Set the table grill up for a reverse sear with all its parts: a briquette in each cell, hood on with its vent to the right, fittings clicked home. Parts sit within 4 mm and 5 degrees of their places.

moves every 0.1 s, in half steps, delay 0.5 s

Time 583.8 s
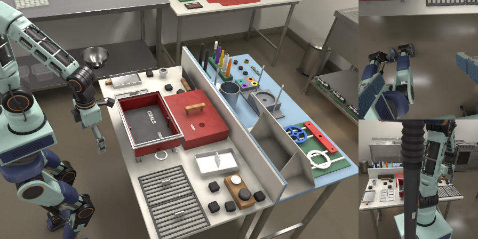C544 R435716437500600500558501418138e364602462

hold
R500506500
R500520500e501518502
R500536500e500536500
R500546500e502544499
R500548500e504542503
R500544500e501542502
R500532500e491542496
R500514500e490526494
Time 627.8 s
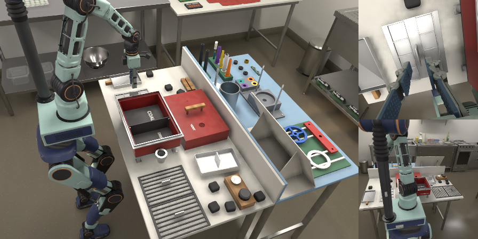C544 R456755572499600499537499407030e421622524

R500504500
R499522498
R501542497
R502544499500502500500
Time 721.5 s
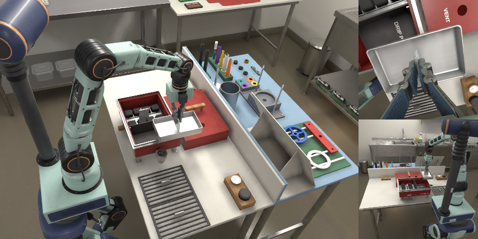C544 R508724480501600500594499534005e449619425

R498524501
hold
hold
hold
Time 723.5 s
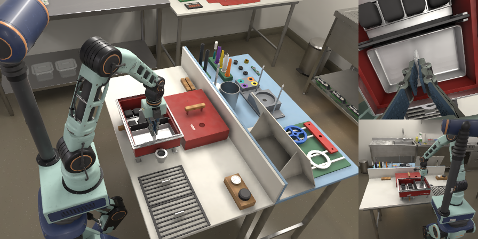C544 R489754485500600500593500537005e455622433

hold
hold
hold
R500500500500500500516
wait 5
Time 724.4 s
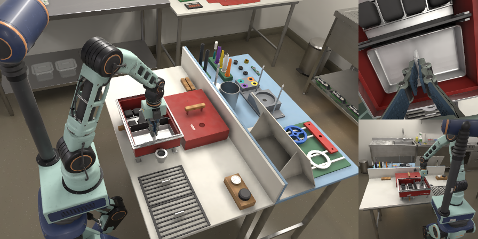C544 R489755485500600500593500537006e455622433

R500492500
R500470500
R502442495500502500500
R507414483500508500500
R514416459501522502500
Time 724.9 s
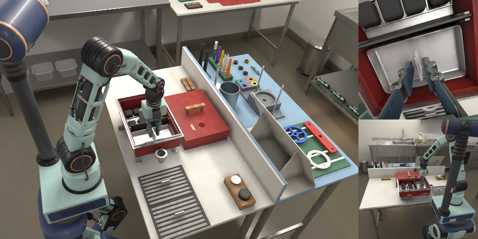C544 R489755485500600500593500537022e455622433

R527446423501540502500
R538484396498552501500
R542514387498558501500
R543530385498560501508
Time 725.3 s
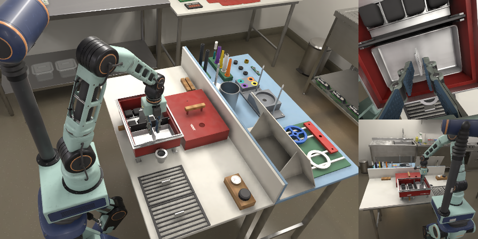C544 R489745484500600500594500535022e448619427

R542534383498558501500
R542534386497558499500
R540536386497558499500
R541538384497558499500
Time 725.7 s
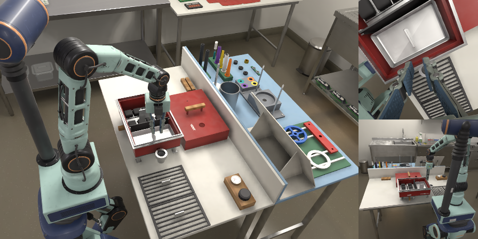C544 R495736467500600501600500505022e440616419

R542536386497558499500
R541534388497558499500
R541536388497558499500
R540538391497554499500
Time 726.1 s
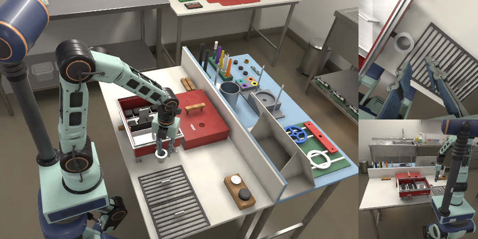C544 R504743441500600501592501461030e443617417

R536544400499550498500
R528548424499538498500
R515548460497520499500
R505538488497506499500
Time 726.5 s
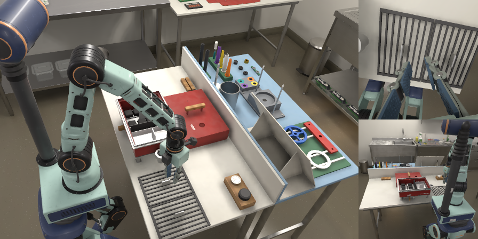C544 R513751416499600501566501425030e454619413

R500518500
R501504502
hold
hold
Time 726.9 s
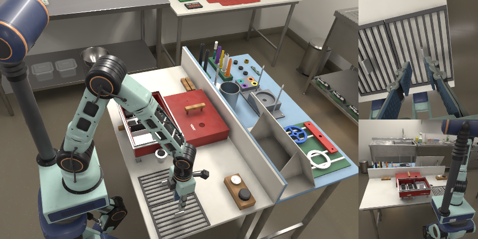C544 R520761397499600501538501407030e467624409

hold
R498522501
R498542501
R500544500
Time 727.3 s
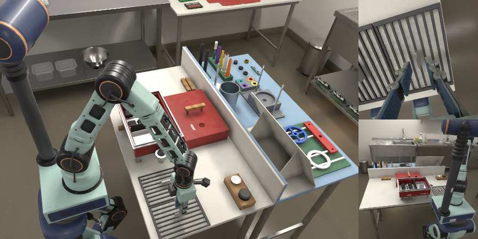C544 R520765397500600500537500407030e469625409

R502532499
R500522500
R500514500500500500470
R500506500
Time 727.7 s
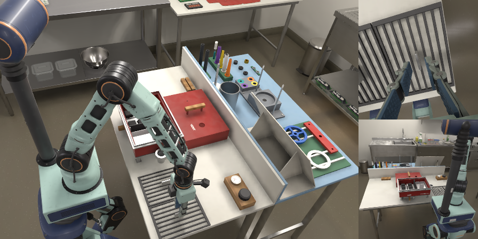C544 R520770397500600500537500407030e472627409

hold
hold
hold
hold
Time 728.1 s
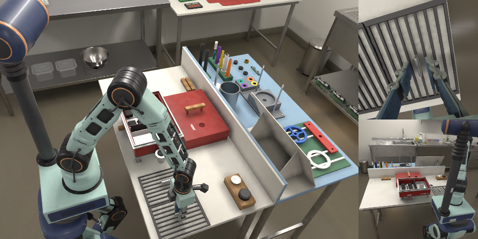C544 R520775397499600500537500407029e477630408

R500496500
R500476500
R501450502
R498420510
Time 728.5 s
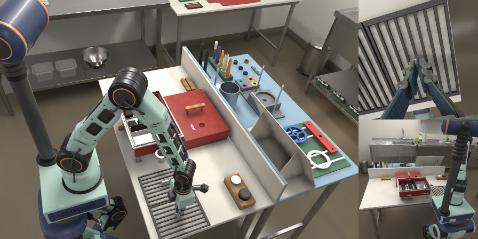C544 R520775397500600500537500407006e477630408

R493398522
R484392542
R477400564
R470424584
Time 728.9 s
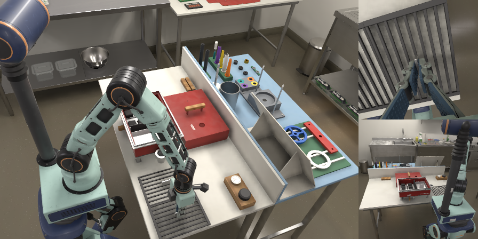C544 R520770397499600500537500407005e473627409

R465442597
R461458606
R461468611
R460474614
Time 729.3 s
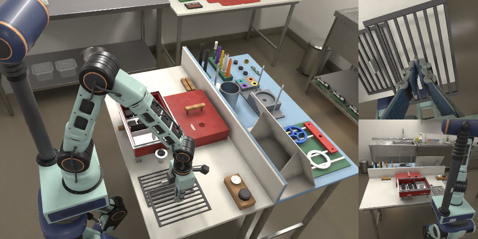C544 R517749406500600500537500407005e453619413

R459474612
R459474612
R459472616
R460474614
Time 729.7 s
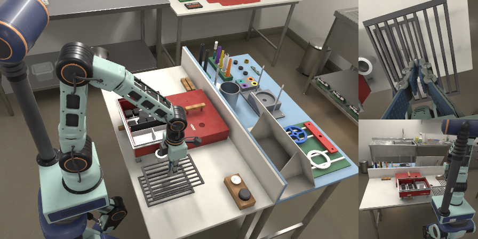C544 R509739429500600499537499407005e440616415

R459474612
R459474612
R459478612
R466504595
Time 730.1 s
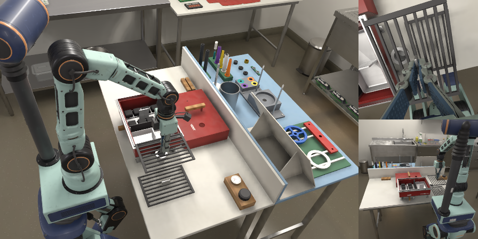C544 R500734453500600499537499407005e436616417

R475530572
R486542541
R496536514
R500520500
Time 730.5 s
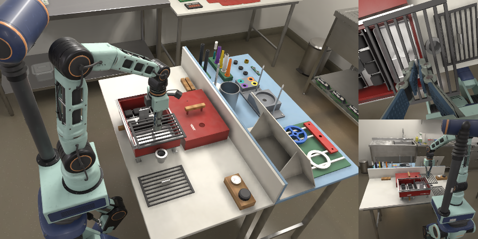C544 R491729478500600499537499407005e439616422

hold
hold
hold
R499502498
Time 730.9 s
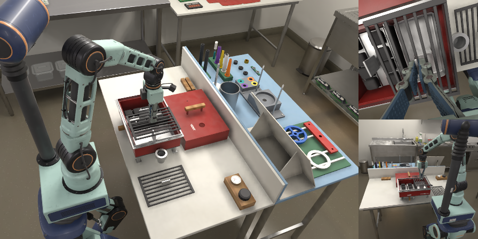C544 R487737488500600499537500407005e445619429

R499510498
R497516499
R498518501
R500518500
R499516498
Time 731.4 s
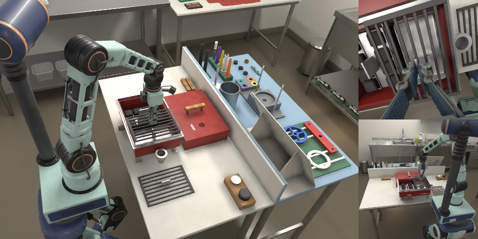C544 R488738488500600500537500407005e446619429

R500510500
R500506500
hold
hold
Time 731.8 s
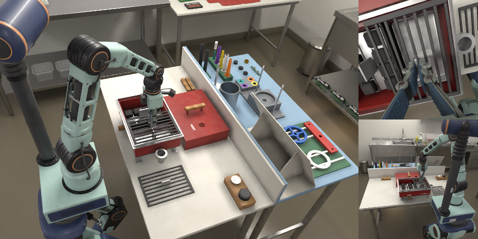C544 R487742488500600500537500407005e448620431

R500496500
hold
hold
hold
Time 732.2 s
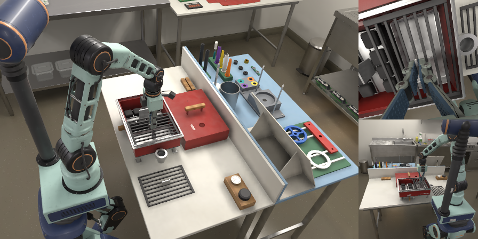C544 R487744488500600500537500407005e449620431

R500500500500500500516
hold
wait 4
R500492500
R499472498
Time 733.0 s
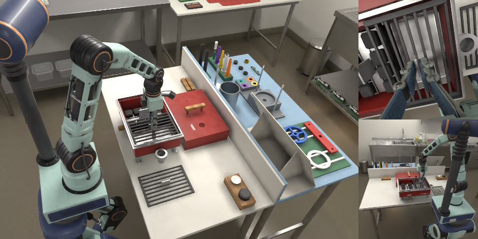C544 R487744488500600500537500407022e449620431

R502454487
R514446461
R524458433502502499508
R534484405
R535510391498500501500
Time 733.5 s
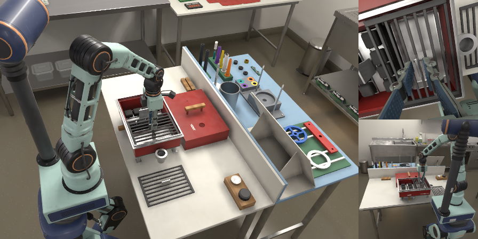C544 R487741488500600500537500407022e447619430

R540516386
R539518389
R538528387
R535542396
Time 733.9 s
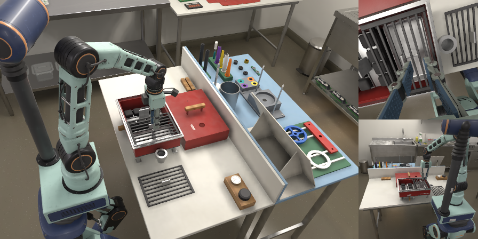C544 R492733474500600501536501407030e439616421

R530564407
R524584429
R514592461
R505588484
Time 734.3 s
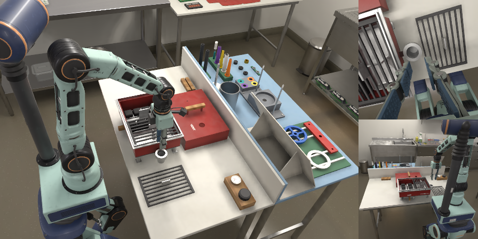C544 R500738449500600501537501407030e438616417

R503568496
R500542500
R500518500
hold
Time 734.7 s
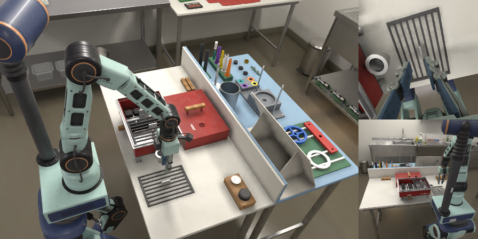C544 R505755434499600501536501407030e450618418

hold
hold
hold
R499522503
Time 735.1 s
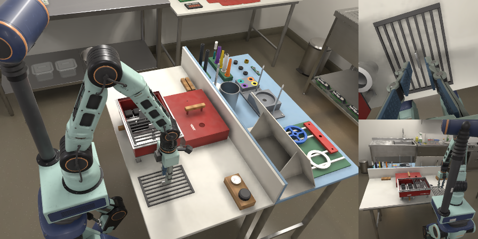C544 R505765433500600500536500407030e459622421

R499542503500498500500
R501544502
R500532500
R500522500
R500514500500500500470
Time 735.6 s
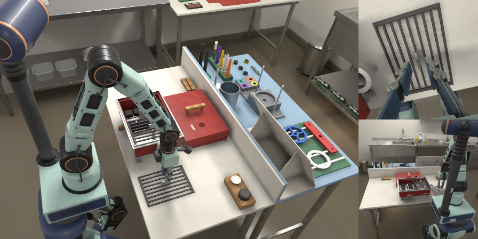C544 R505767433500600500536500407030e461622421

R500506500
hold
hold
hold
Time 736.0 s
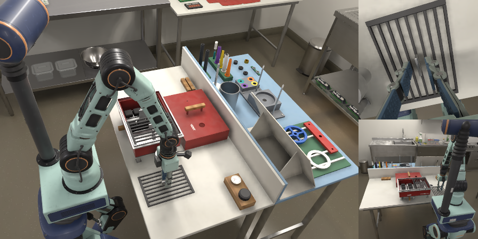C544 R505774434500600500537500407030e468626423

hold
R499496498
R502478495
R504452491
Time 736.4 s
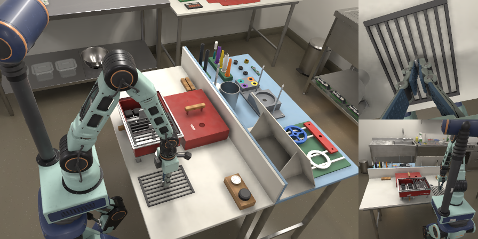C544 R505775434500600500537500407006e469626424

R504424491
R503400496
R498384510
R491384525
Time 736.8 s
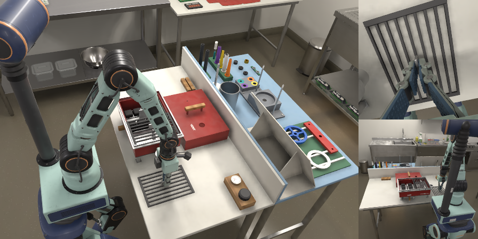C544 R505774433500600500537500407005e467625423

R484396547
R475406568
R468428589
R464450600
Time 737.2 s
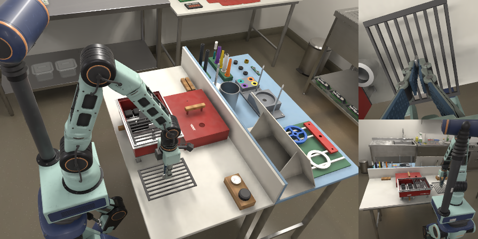C544 R506753433500600500537500407005e449618418

R462470608
R458482614
R457490615
R458490614503500501500
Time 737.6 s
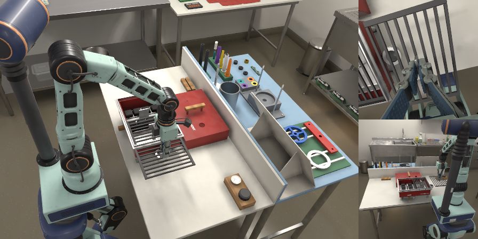C544 R501734447500600500537500407005e435616416

R458490614
R458490617
R459492616
R458492614
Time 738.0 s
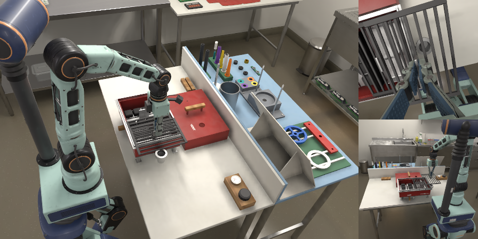C544 R492729471500600499537499407005e436616419

R458492613
R458496610
R464516596
R474540570
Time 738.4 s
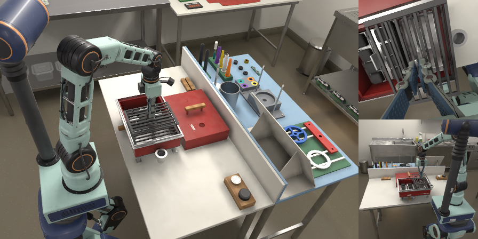C544 R483728496500600499537499407005e444618429

R487546536
R497538511
R504520498
hold
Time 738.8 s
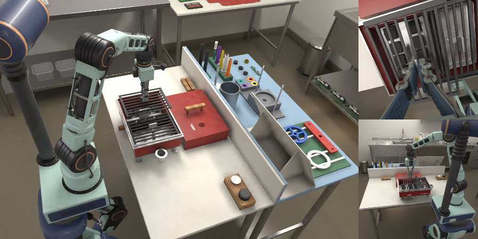C544 R475729520500600499537499407005e451624443

R501496497
hold
R499498498
R500510500
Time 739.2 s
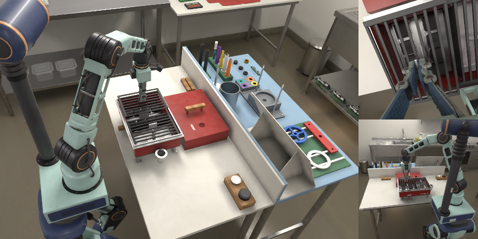C544 R473738525500600500537500407005e453627449

R500524500
R502526499500502500500
R499518498
R500510500
R500506500
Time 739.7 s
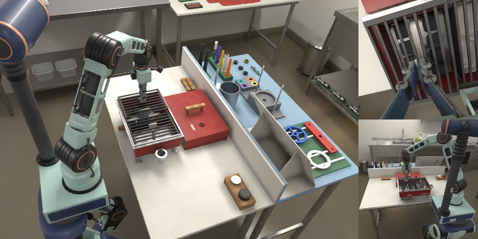C544 R473738524500600500537500407005e453628449

R500502500
hold
hold
R500496500
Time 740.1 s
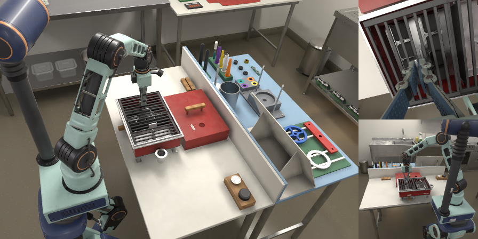C544 R473743524500600500536500407005e455629451

hold
hold
hold
R500500500500500500516
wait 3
R499492498
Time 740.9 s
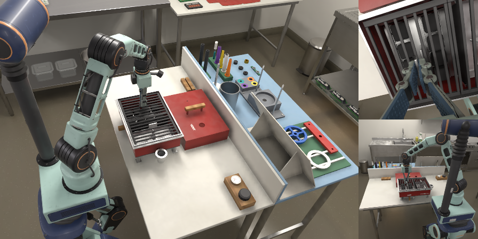C544 R473744524500600500536500407005e455629452

R499468498
R514450501499500498500
R549446508500500496500
R586458513503500494524
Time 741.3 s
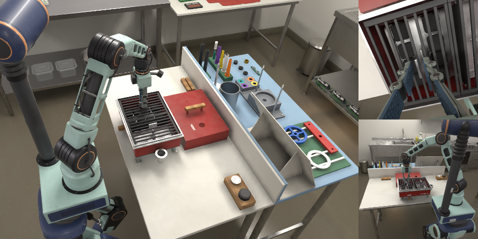C544 R473744524500600500536500407022e455629452

R614484515503500494500
R626504517503500492500
R630512520504500491500
R629510518506500490500
